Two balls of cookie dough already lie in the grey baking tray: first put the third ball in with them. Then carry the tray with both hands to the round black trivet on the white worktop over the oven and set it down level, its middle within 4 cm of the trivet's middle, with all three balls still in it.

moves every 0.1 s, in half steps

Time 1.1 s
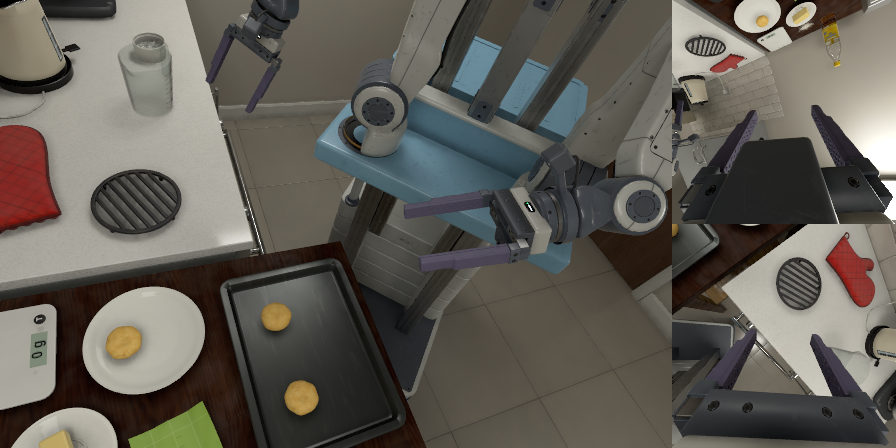C550 R477636434463592484413472541080e561538430 L544600334405531492503482402080e632537392

R500500500500500500492 L500500500500500500463
R497504490 L498510502497500496500
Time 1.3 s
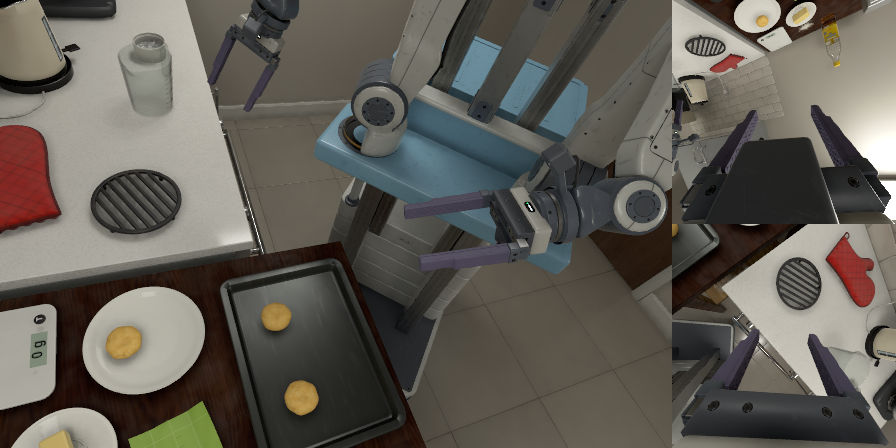C550 R477636434463592484413472541072e561538430 L544600334405531492503482402078e632537392

R492510475498500498500 L494526503495500491500
R485520452497498496500 L489552508489502481500
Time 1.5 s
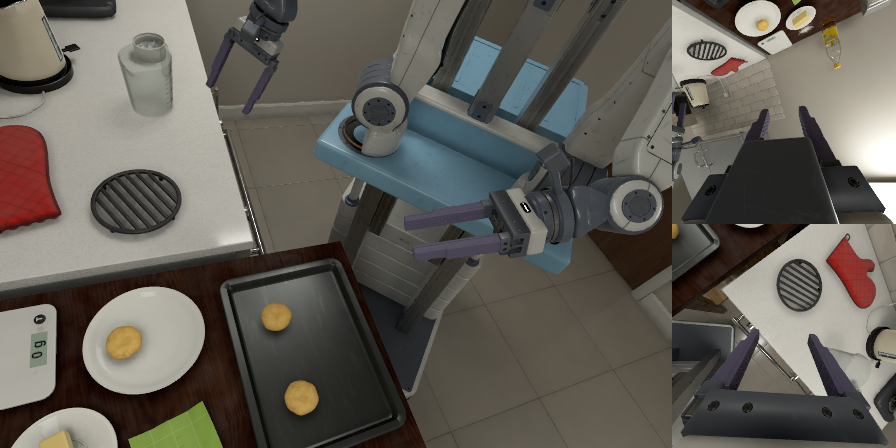C550 R476637432464592484413473541072e560538431 L544603334406533491502480402043e632537392

R477530429495498495500 L487578510484502472500
R470540405495498493500 L488602516476504461500
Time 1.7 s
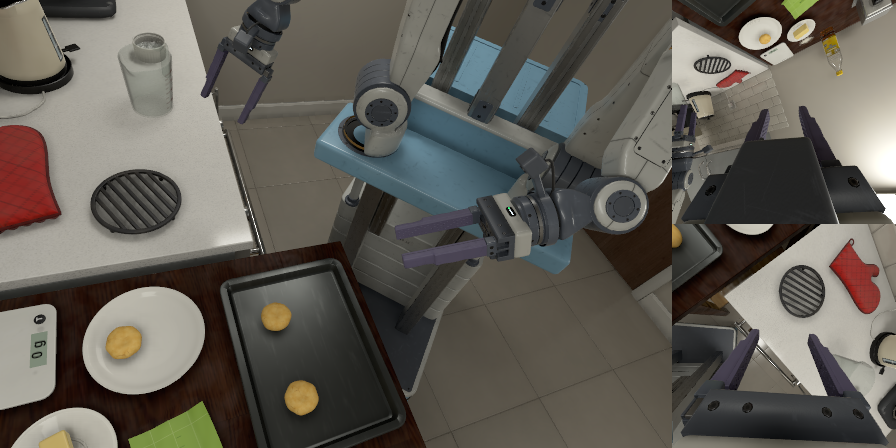C550 R474639426466592483412475541072e557538432 L543609335409541490499475403043e631537390

R465548388493498493500 L493622519471508452500
R462554376493498493500 L498632525468512446500
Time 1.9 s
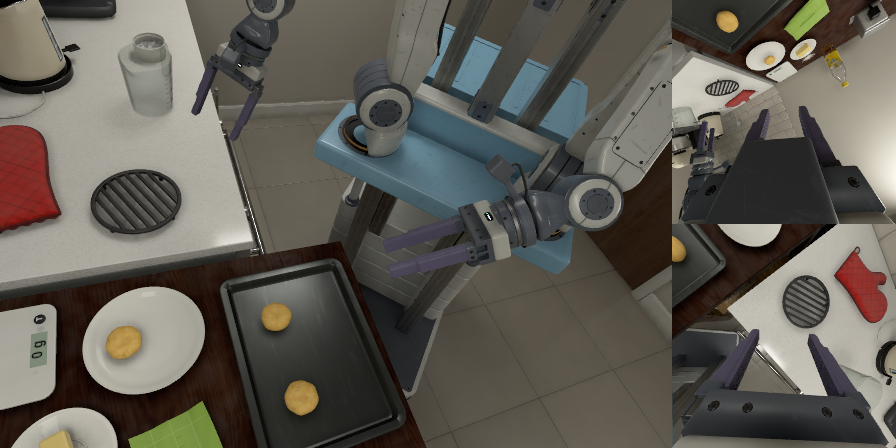C550 R472642419467593482412477541072e550537433 L542617336414549489495470405043e629538388

R461556372491498493500 L506634527467516442500
R461558370491498493500 L512630529467518442500
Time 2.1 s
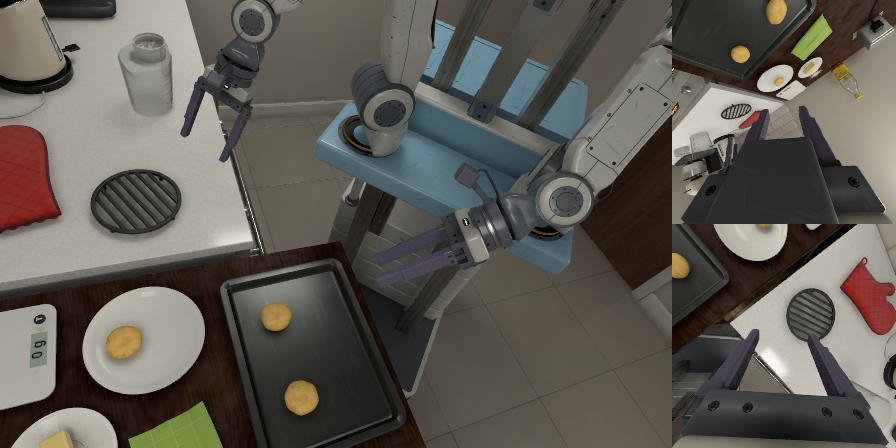C550 R469647409469593480411479540072e542538431 L542628339422561487486463408043e627538386

R461558370491498491500 L519626530467522442500
R461560370491496491500 L522620529467526444500
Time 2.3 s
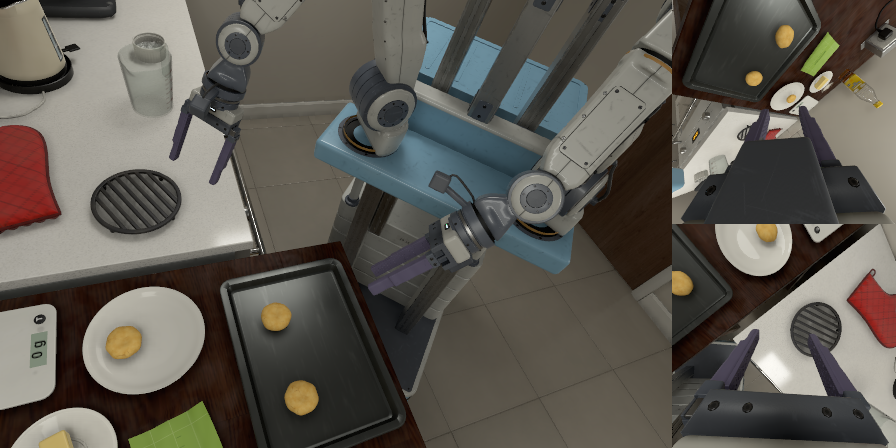C550 R465653396473593477410483540072e532539428 L543641341435575484471457415043e623538384

R461560370491496491500 L524614529469528444500
R461562372493496493500 L526606526469530444500
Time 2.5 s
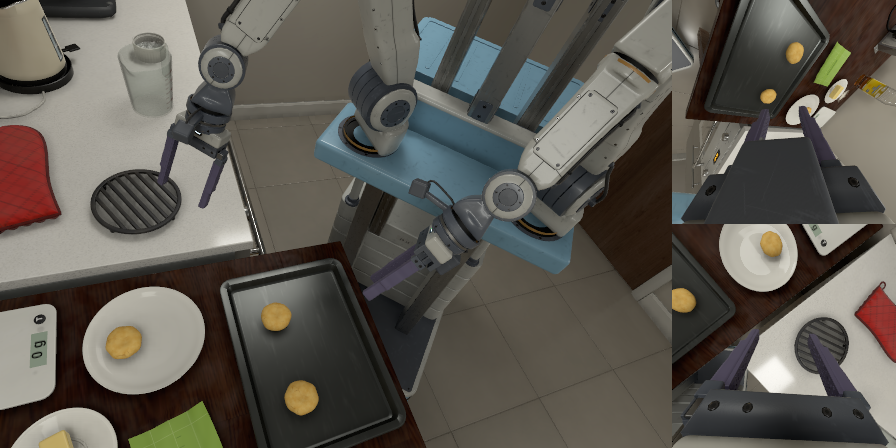C550 R463657388475594476409486540072e524542422 L545649343444581483461456419043e617539381

R461562372493498493500 L528602526470530446500
R461562372491498493500 L528596524470532446500
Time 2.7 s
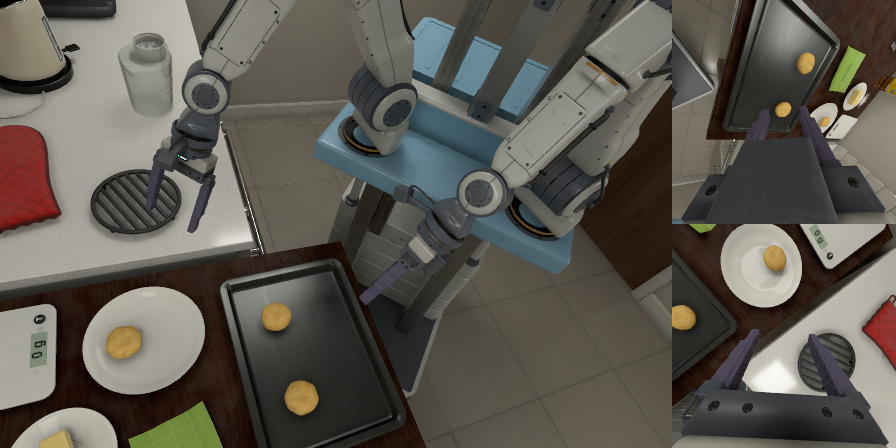C550 R459664374478594474409489539072e516546416 L548659346459589479443458429043e611541380

R461564374491498491500 L530592526472534448500
R459564375491498491500 L532588524472536448500
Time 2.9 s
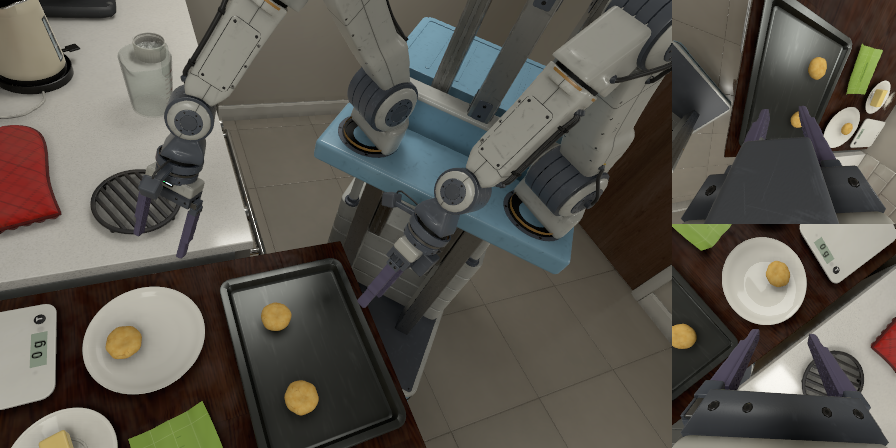C550 R457668367479594472408492539072e510551409 L549665348468592476434460436043e604544379

R460566377491498491500 L532584524474536449500
R462562382491498493500 L529574520475534453500
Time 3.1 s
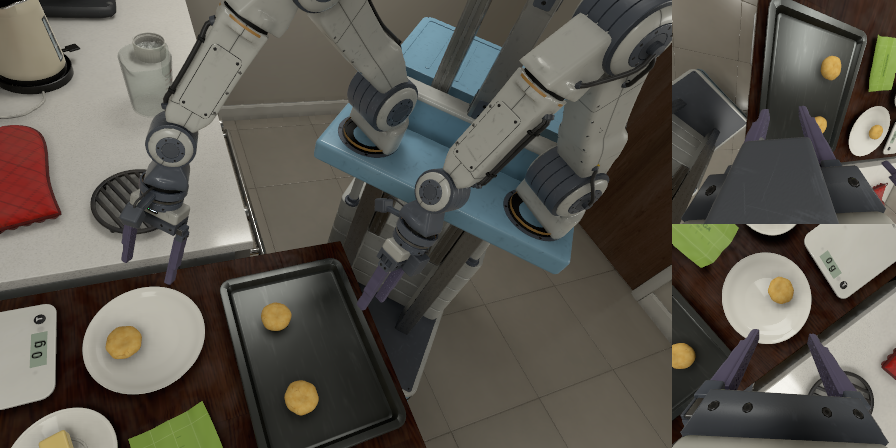C550 R453674354483594469408496538072e505557403 L552674350482594471420469449043e596547379

R466556394493498493500 L527564518477530457500
R473546413 L520548513481526466500
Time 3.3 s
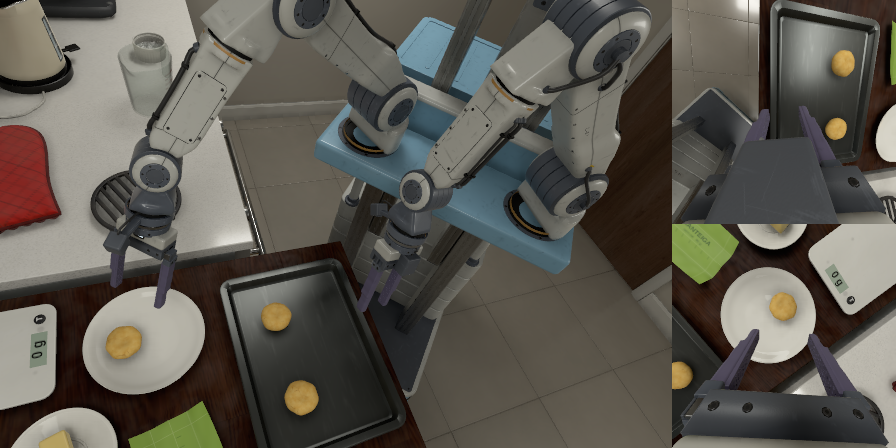C550 R451679345485593468407498538072e501564397 L554679351490594466412476458043e589551380

R478534436495498497500 L516536510486518474500
R486522460 L509522505492512485500
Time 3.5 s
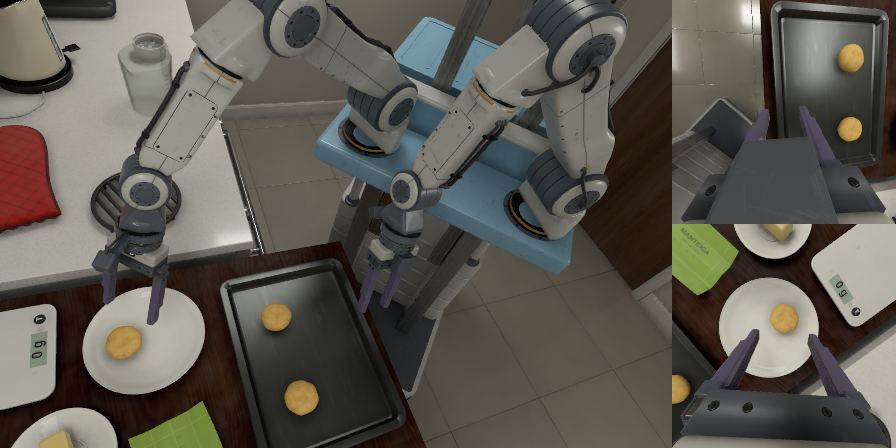C550 R449682340486593467407499537072e498569393 L556682352495593463409481464043e585553381

hold
L502504502
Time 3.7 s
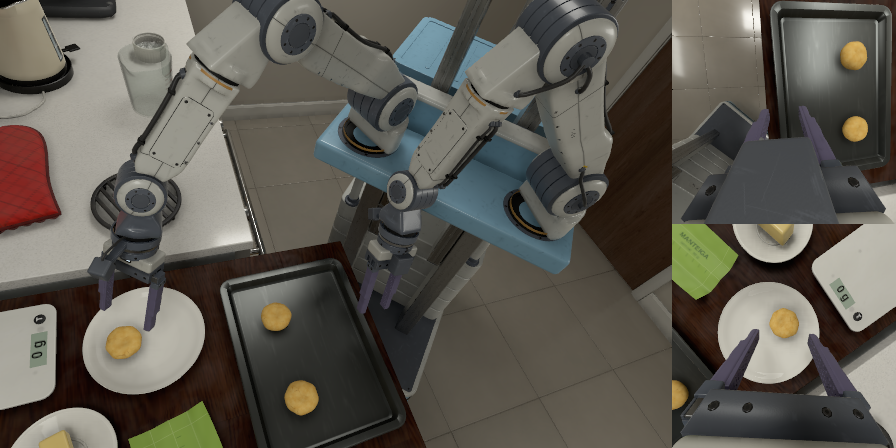C550 R449683339486593466407500537072e497571392 L556683352496593462408482465043e583555382

hold
hold
R500502500
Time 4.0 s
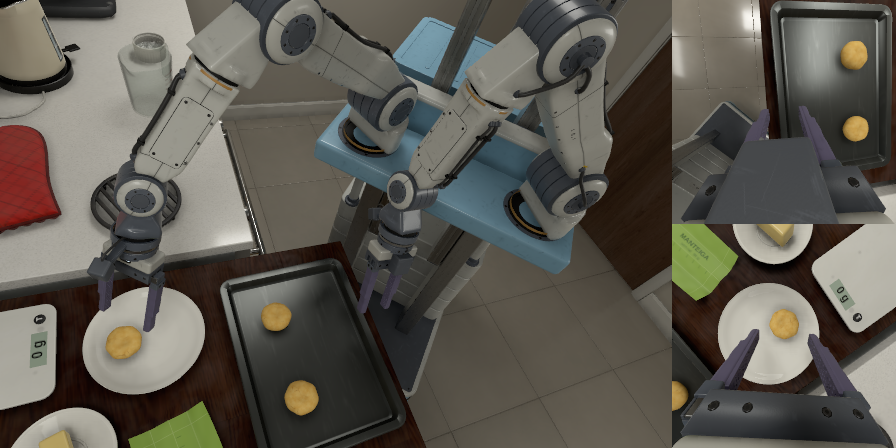C550 R448683338486593466407500537072e497571392 L556683352496593462408482466043e583555382

R499514496
R497528490
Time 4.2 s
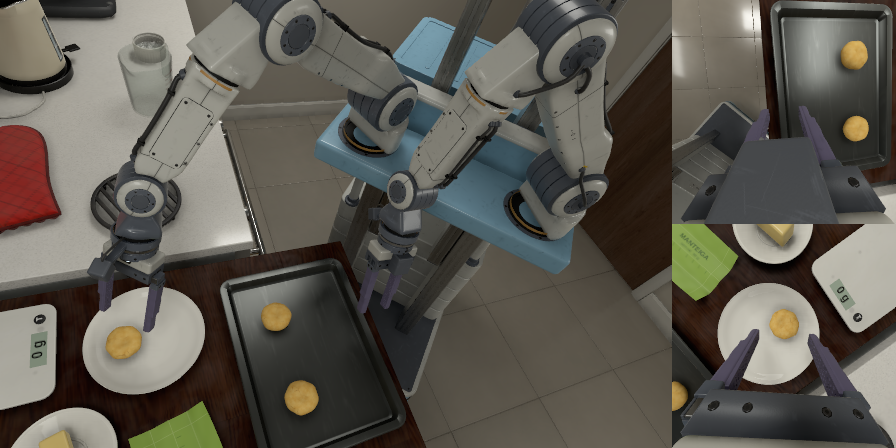C550 R448683338486593466407500537072e497571392 L556683352496593462408482466043e583555382

R493546483
R491558479500500500493
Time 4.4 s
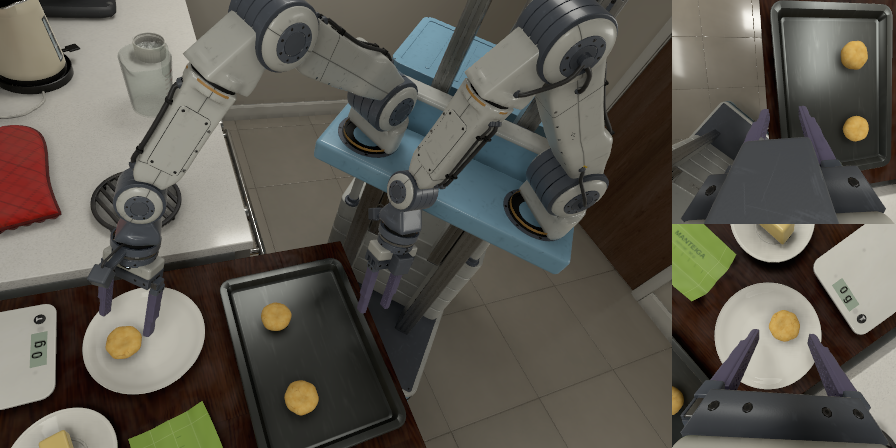C550 R448686337486593466407500537072e496574390 L556683352496593462408482465043e583555382

R491558479
R491552483
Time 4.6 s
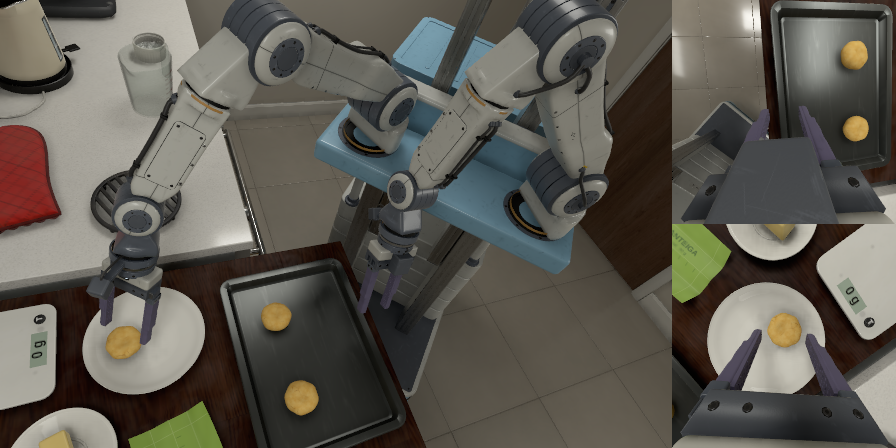C550 R447692335486593466407500537065e494578388 L556683352496593463408482465043e583555382

R492542485
R494532489
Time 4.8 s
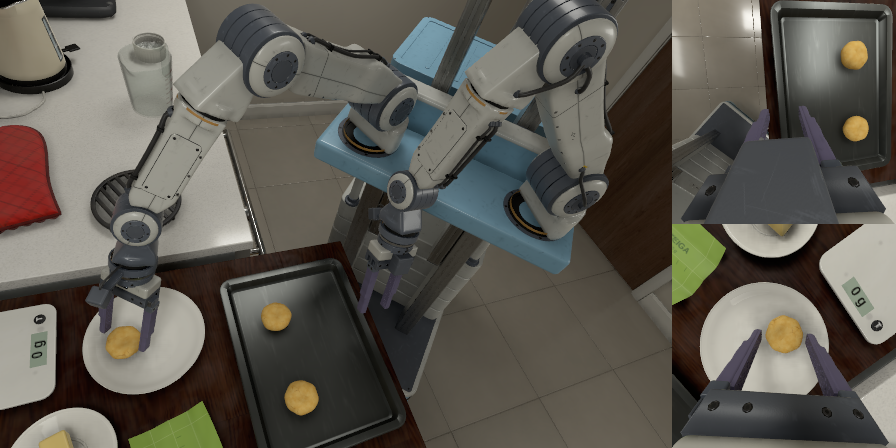C550 R447695334486593466407500537065e493581386 L556683352496593463408482465043e583555382

R497520492
hold
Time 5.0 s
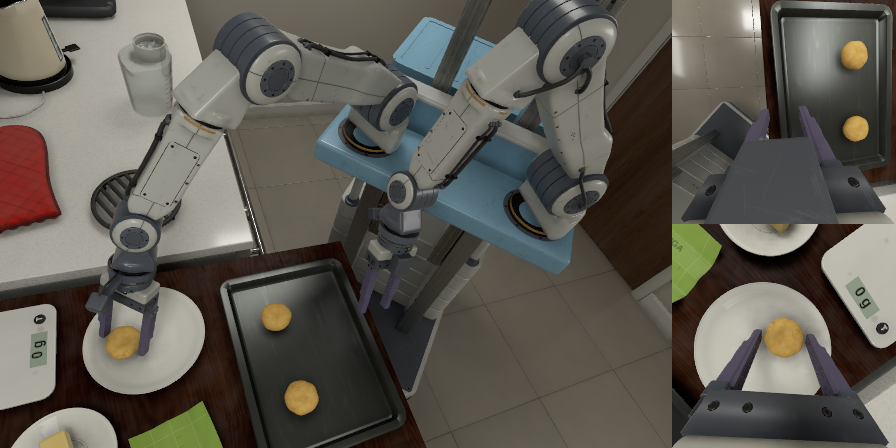C550 R446698333486593466407500537065e492583386 L556683352496593463408482465043e583555382

hold
R500502498500500500481
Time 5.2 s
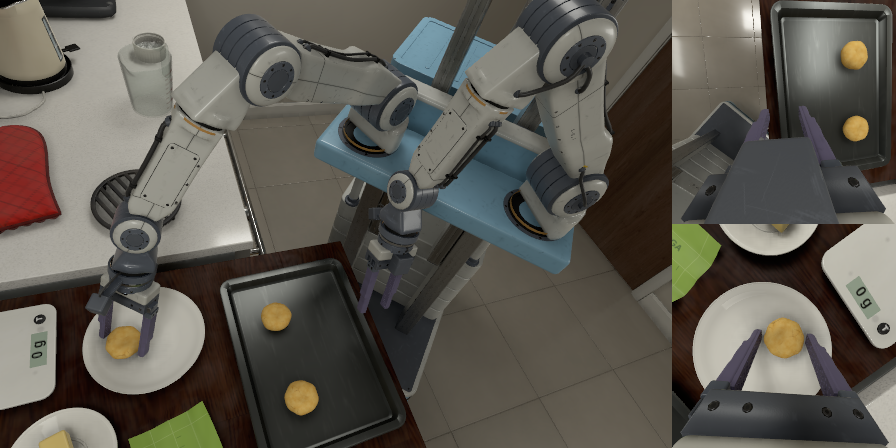C550 R446698333486593466407500537065e492583386 L556683352496593462408482465043e583555382

hold
hold
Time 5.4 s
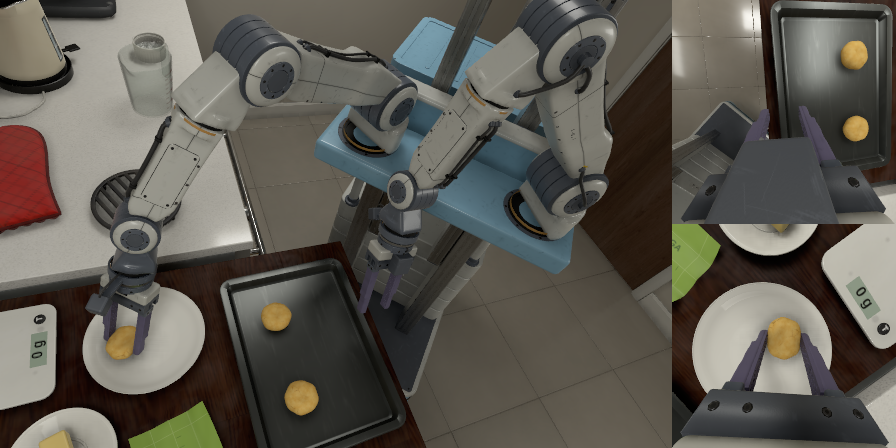C550 R446698333486593466407500537046e492584385 L556683352496593463408482465043e583555382

R500500500
R500500500500500500490
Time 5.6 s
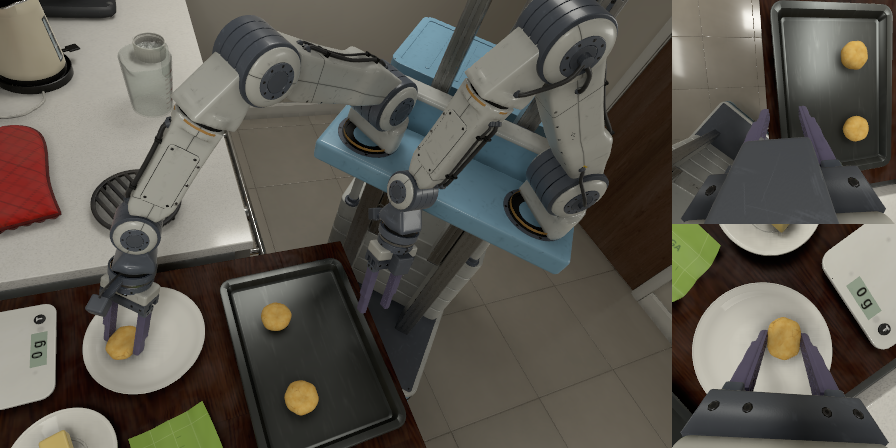C550 R446698333486593466407500537046e492584385 L556683352496593463408482465043e583555382

hold
R500498500
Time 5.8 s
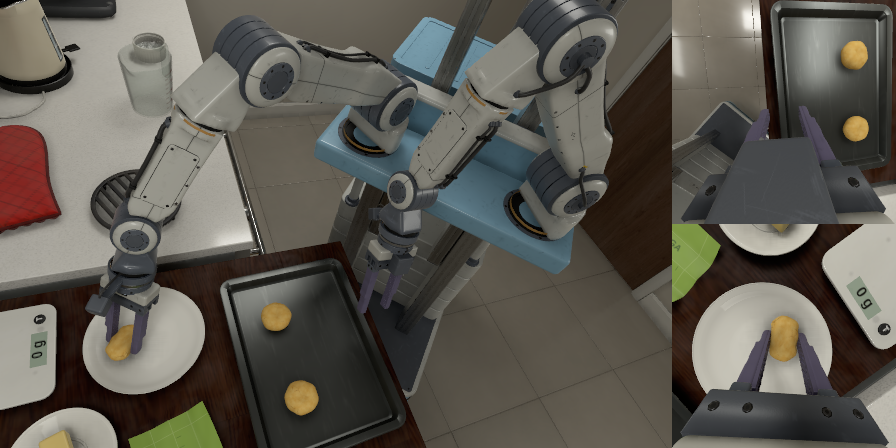C550 R446698333486593466407500537037e492584385 L556683352496593463408482465043e583555382

R500484500
R500468500
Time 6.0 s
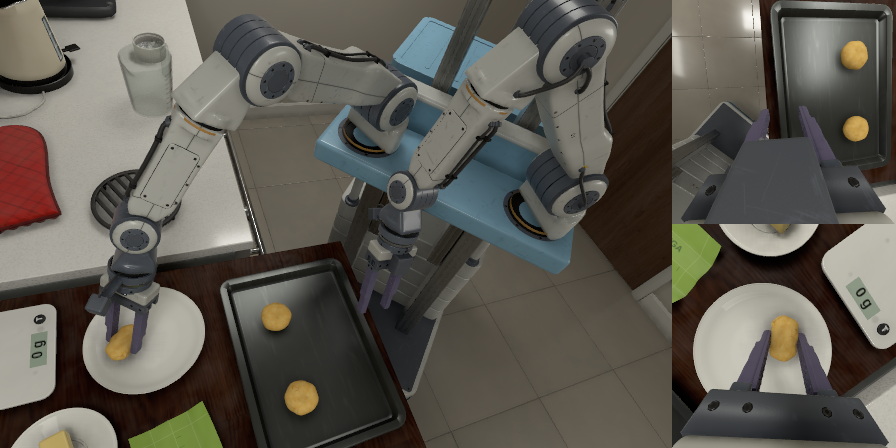C550 R446698333486593466407500537037e492583386 L556683352496593463408482465043e583555382

R500448500
R500438502
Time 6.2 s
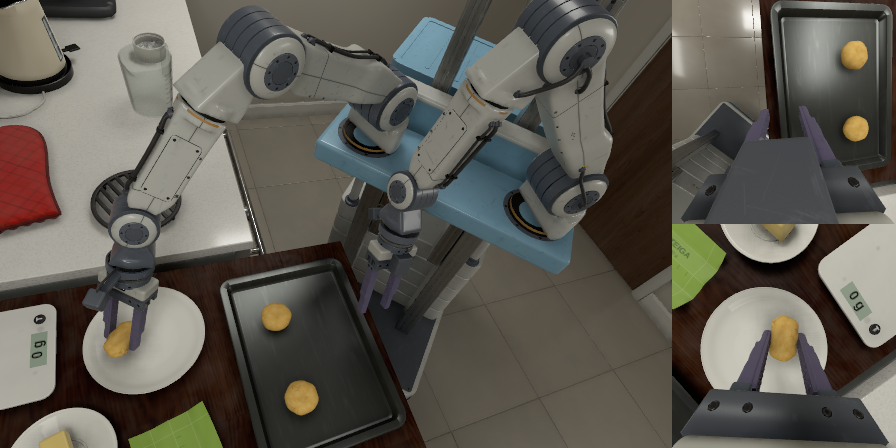C550 R446693333486593466407500537037e493581386 L556683352496593463408482465043e583555382

R500440500
R500450502
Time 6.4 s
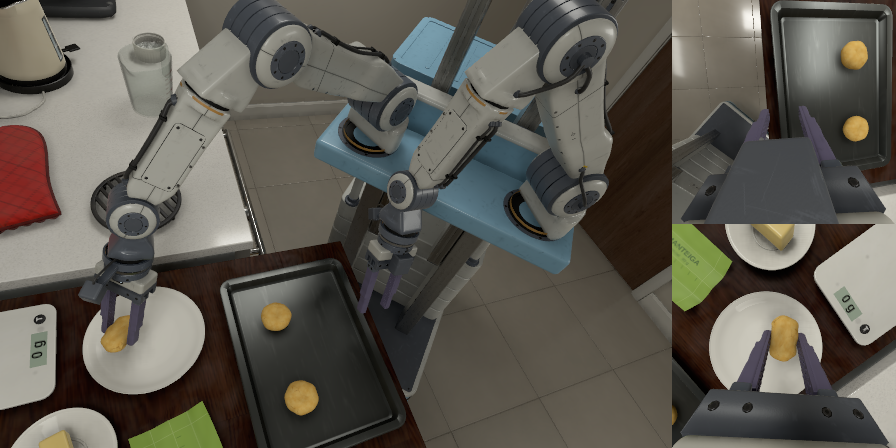C550 R446688333486593466407500537037e495577388 L556683352496593463408482465043e583555382

R500470500
hold
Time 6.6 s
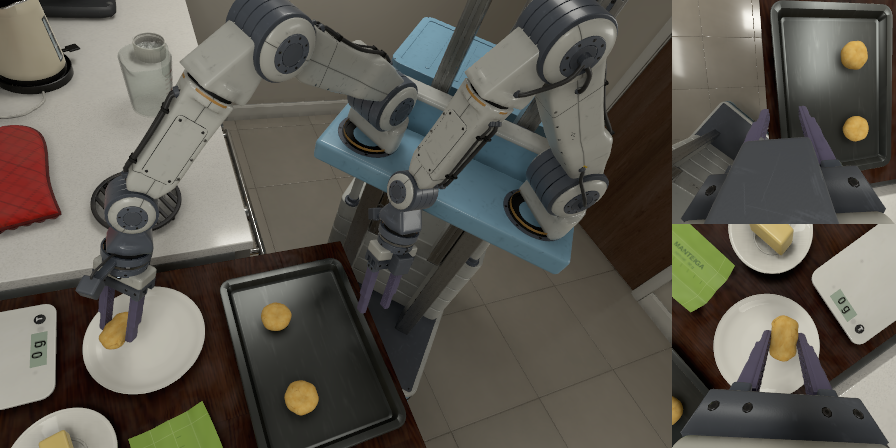C550 R446685333486593466407500537037e496575388 L556683352496593463408482465043e583555382

hold
R500498500
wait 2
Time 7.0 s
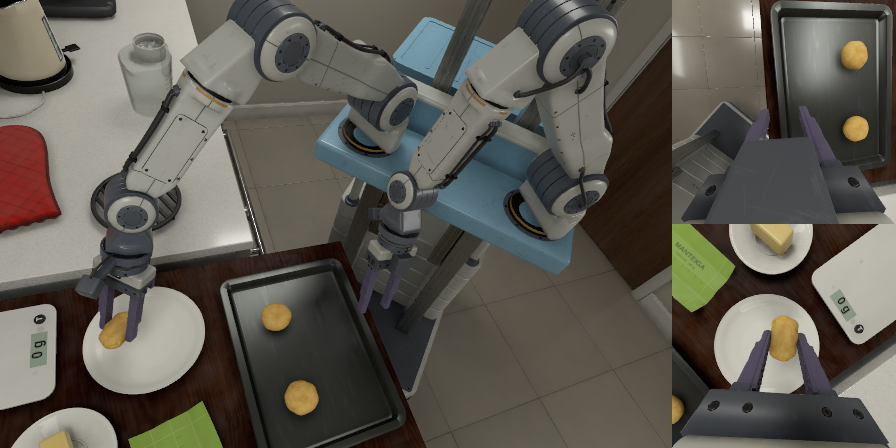C550 R446685333486593466407500537037e496575389 L556683352496593463408482465043e583555382

R512498500500494500500
R528498500500486500500
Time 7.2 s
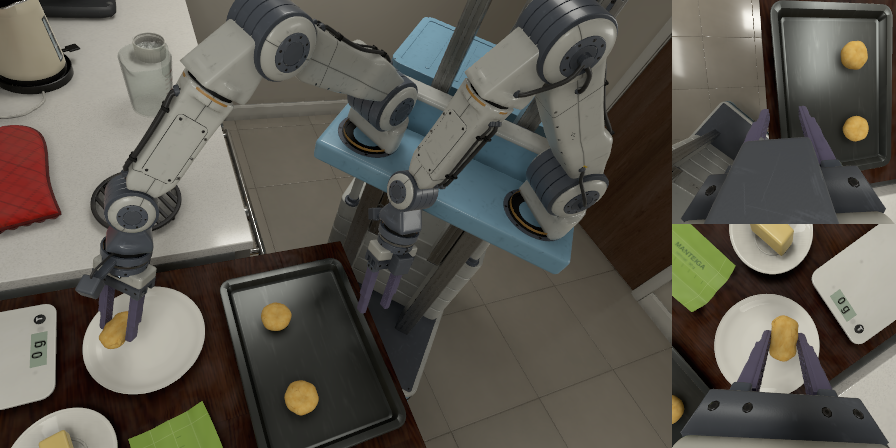C550 R446685333486593466407500537037e496575389 L556683352496593463408482465043e583555382

R553496500500476500500
R571496502500468500500
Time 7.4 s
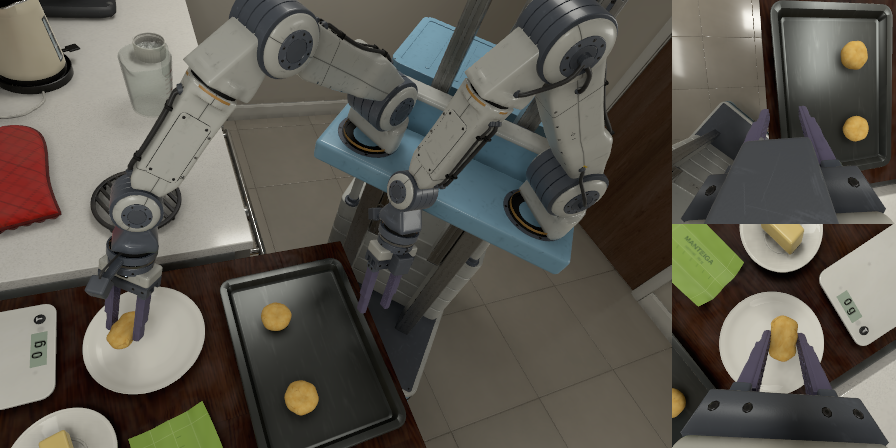C550 R450685333488593465405500531037e497574389 L556683352496593463408482465043e583555382

R587496503502462500500
R596496504502458500500
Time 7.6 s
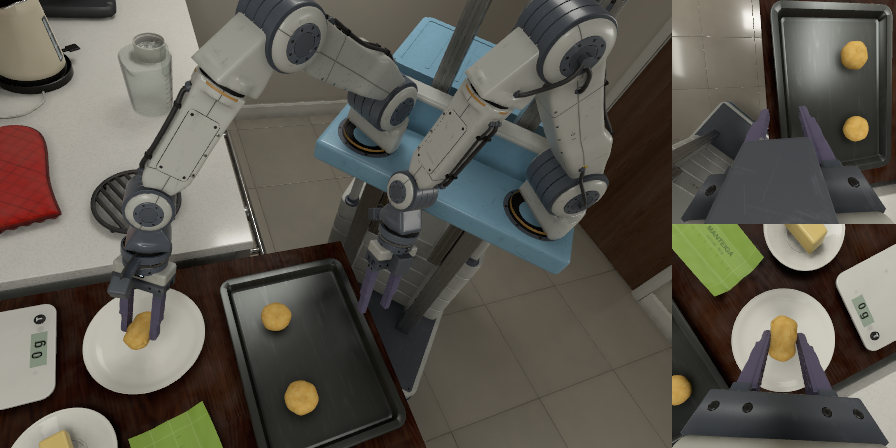C550 R457685333492593465402499521037e499571389 L556683352496593463408482465043e583555382

R602496503502454500500
R604496503502454500500
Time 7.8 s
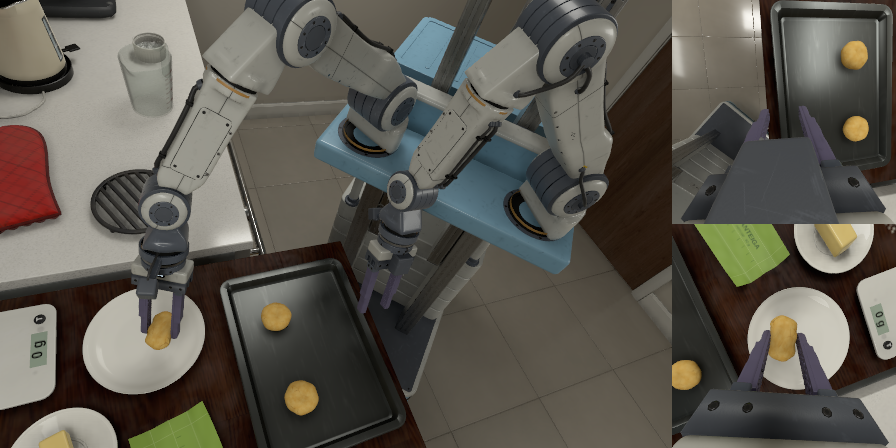C550 R465684334496593464400499509036e502568389 L556683352496593463408482465043e583555382

R606498505502454500500
R608498504502454500500
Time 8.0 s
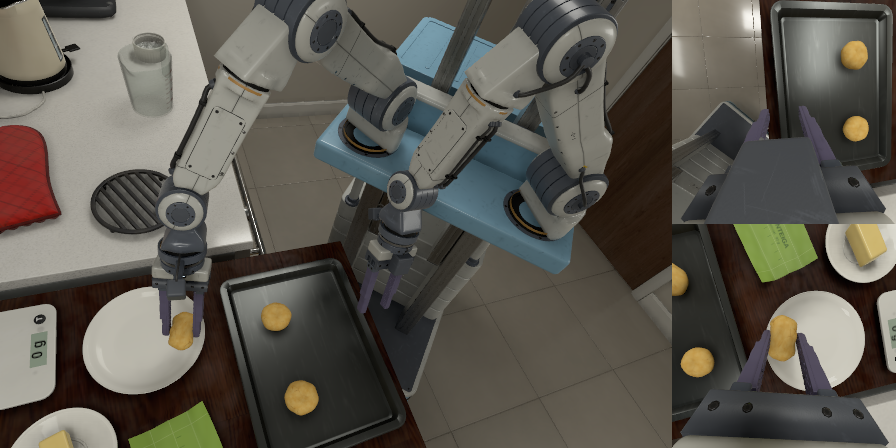C550 R474684334501594465400499496036e505566388 L556683352496593463408482465043e583555382

R608498506502454500500
R610498506502452500500
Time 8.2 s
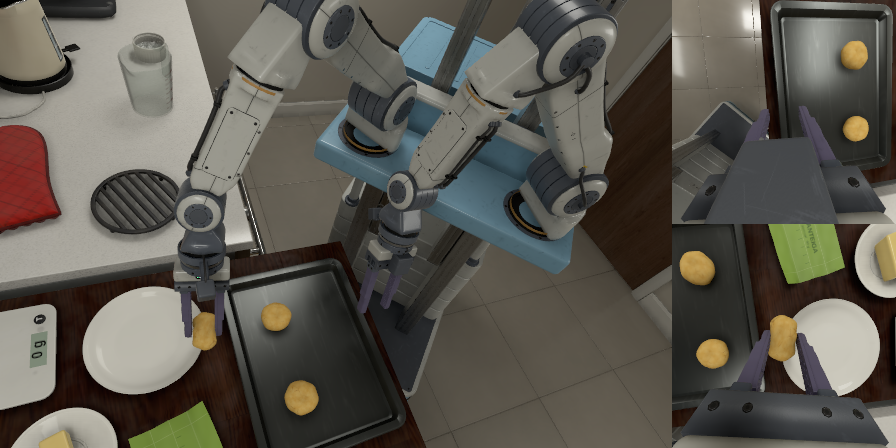C550 R483684335505594466402499482036e508564388 L556683352496593463408482465043e583555382

R610500506502452500500
R612502508502454500500
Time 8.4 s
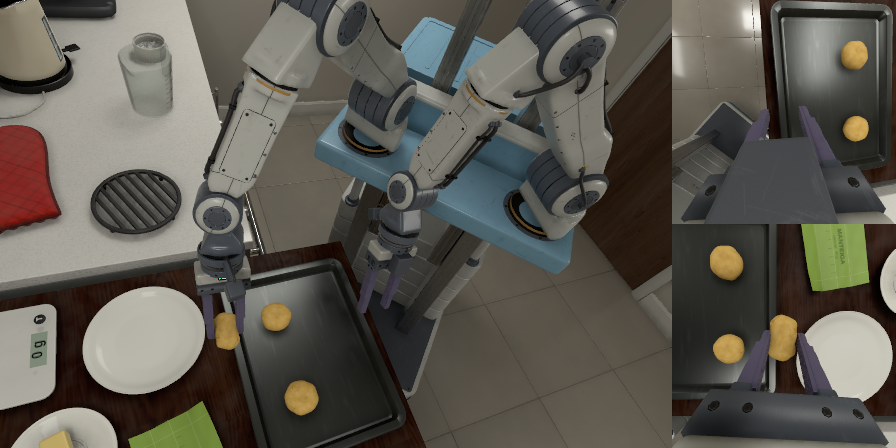C550 R492684335510594467405499469036e511562387 L556683352496593463408482465043e583555382

R614502507502454500500
R618504507502454500500
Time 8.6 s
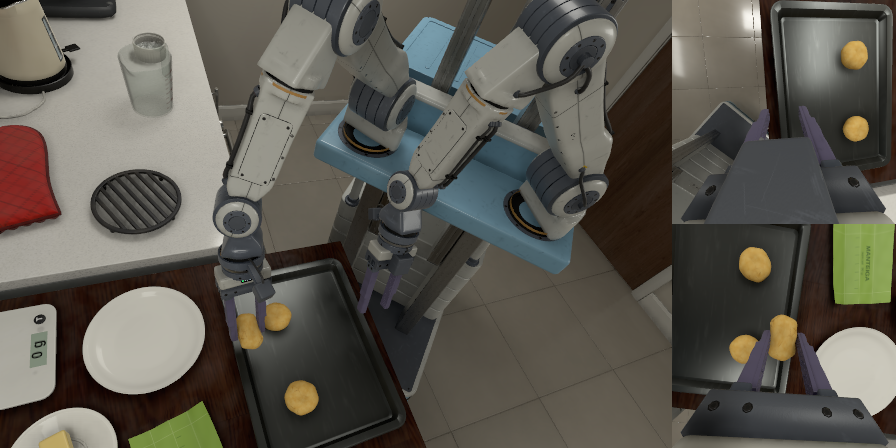C550 R499684336513594469408499460036e515561386 L556683352496593463408482465043e583555382

R620506506502454500500
R620506506502454500500
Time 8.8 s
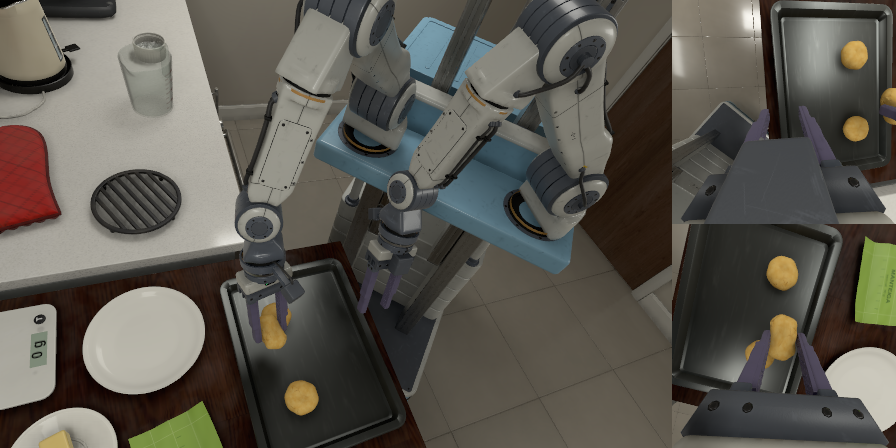C550 R511685337517594472416499445036e519560385 L556683352496593463408482465043e583555382

R616508507502456500500
R610514508502458500500
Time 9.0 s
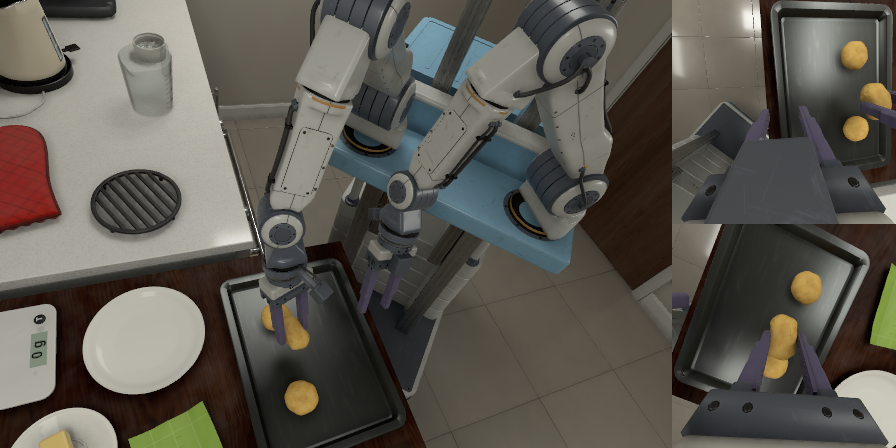C550 R518685337520595474422499437036e523559383 L556683352496593463408482465043e583555382

R590530507502466500500
R566546506502476500500
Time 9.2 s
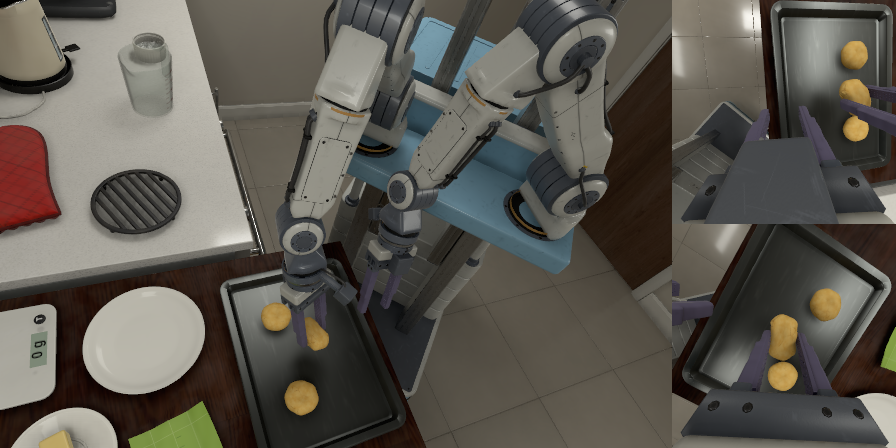C550 R529687338523595478432499427036e527560381 L556683352496593462408482465043e583555382

R537554505500486500500
R516552502
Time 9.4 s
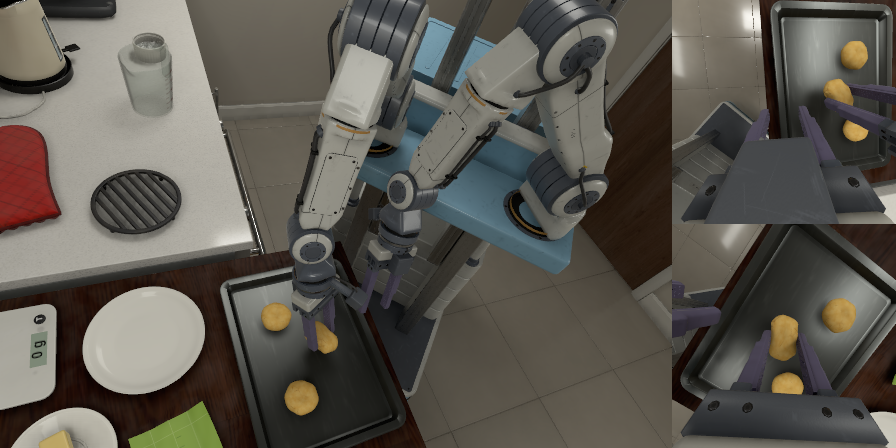C550 R533692339524595479436500423036e528563377 L556683352496593463408482465043e583555382

R506544501
R500536500500500500520
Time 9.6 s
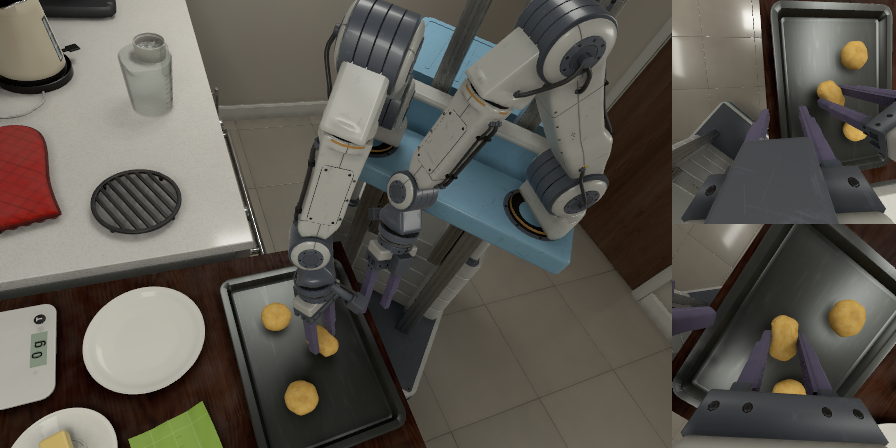C550 R534696339524595479437499423036e527566375 L556683352496593463408482465043e583555382

R500522500
hold
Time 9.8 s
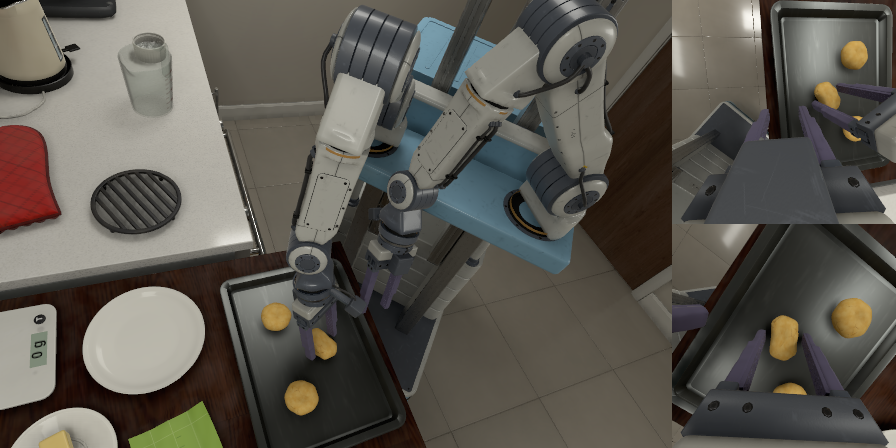C550 R534698339524595479437500423056e527568373 L556683352496593463408482465043e583555382

hold
hold
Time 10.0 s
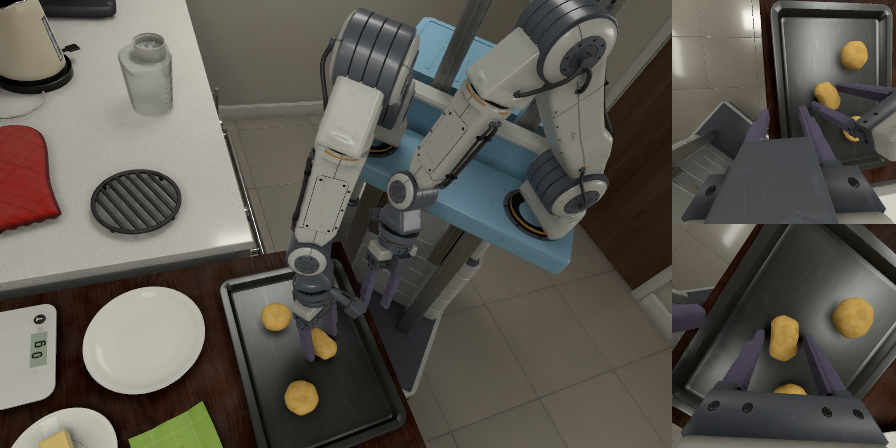C550 R534698339524595479436500423056e526568373 L556683352496593463408482465043e583555382

hold
R500484500
R498466502
